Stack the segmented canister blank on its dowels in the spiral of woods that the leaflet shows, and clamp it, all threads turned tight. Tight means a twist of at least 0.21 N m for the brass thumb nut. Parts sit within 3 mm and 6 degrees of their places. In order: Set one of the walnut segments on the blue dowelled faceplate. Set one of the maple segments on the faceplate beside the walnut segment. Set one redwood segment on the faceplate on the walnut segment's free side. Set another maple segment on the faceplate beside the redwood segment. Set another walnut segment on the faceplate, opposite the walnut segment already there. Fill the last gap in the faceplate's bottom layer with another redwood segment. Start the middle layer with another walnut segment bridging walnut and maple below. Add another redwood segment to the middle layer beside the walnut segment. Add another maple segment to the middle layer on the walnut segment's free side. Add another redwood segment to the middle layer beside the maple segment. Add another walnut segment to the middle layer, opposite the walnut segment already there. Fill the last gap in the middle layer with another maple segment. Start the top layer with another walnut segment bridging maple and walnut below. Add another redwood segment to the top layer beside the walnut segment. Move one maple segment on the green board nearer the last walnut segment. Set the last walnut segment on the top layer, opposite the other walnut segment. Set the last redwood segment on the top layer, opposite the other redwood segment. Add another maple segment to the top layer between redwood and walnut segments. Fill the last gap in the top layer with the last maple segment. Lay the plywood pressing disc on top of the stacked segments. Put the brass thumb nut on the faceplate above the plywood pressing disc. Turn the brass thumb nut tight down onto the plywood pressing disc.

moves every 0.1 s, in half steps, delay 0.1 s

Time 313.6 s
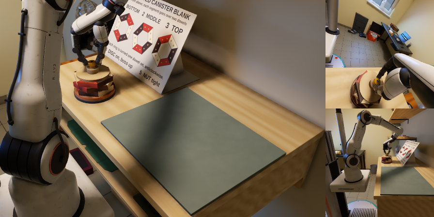C534 R439630513500600499400500498010t520543677i523586677m509563599r486559589l470557580e443543423

Rt504497500i499503500
Rt502495500i499505500
Rt498496500i502503500
Rt490499500i509501500
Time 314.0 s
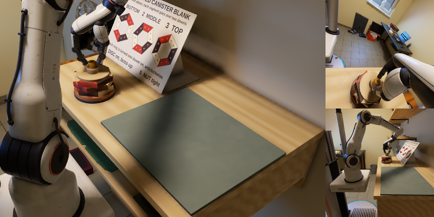C534 R439630512500600499400500498017t523538677i523591678m509563599r486559589l470557580e443543423

Rt483505500i516496500
Rt482509500i516492500
Rt489510500i509491500
Rt499510499i501490498
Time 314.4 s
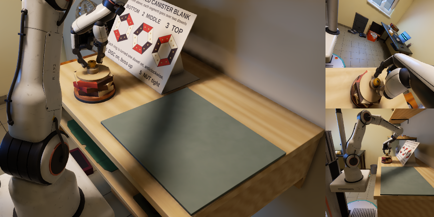C534 R439630512500600499400500498008t504544677i540585678m509563599r486559589l470557580e443543423

Rt507511499i495489497
Rt509510499i493489497
Rt509505500i494492498
Rt509504499
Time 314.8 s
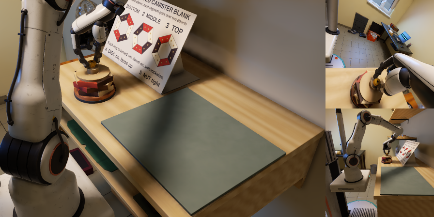C534 R439630512500600498400500498000t506551677i538580678m509563599r486559589l470557580e443543423

R502500499t510504499i494493497
Rt512504498i493493496
Rt513505498i492493496
Rt513507497i492492496
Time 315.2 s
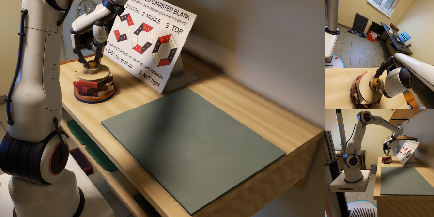C534 R439630512500600498400500498006t512546676i532584678m509563599r486559589l470557580e443543423

Rt512508497i492491496
Rt511510497
Rt509511497i498489497
Rt504498500i498502500
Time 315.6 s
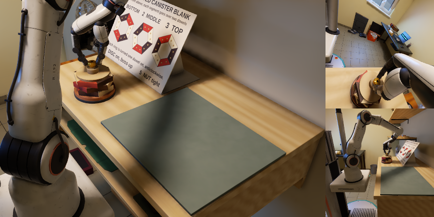C534 R439630513500600499400500498010t521543676i523586677m509563599r486559589l470557580e443543423

Rt502495500i498505500
Rt500496500i499505500
Rt493498500i506503500
Rt485503500i514498500
